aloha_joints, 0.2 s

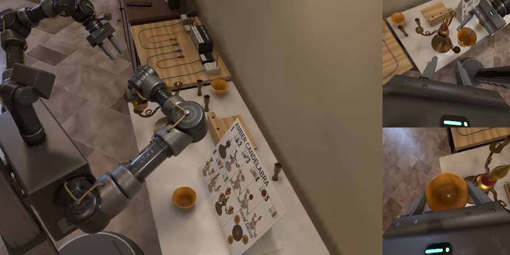R joints 106 3 -85 101 -59 -6 -56, 486 157 252, 24 59 -77, 93 -37 0, 94. L joints 138 64 -110 104 -65 41 -100, 499 334 363, 25 -60 -76, -92 -39 0, 42. Torso joints 646. Base. Camera -23 -842 1215, 42 55 -72, 79 -62 -1
[2.410, 1.115, -1.915, 1.823, -1.140, 0.708, -1.740, 0.39, 1.842, 0.047, -1.486, 1.769, -1.027, -0.100, -0.973, 0.85, 0.646, 0.000, 0.000, 0.000]

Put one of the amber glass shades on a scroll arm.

[2.454, 1.274, -1.862, 1.923, -1.139, 0.605, -1.572, 0.39, 1.851, -0.006, -1.483, 1.694, -1.017, -0.082, -1.001, 0.80, 0.646, 0.000, 0.000, 0.000]
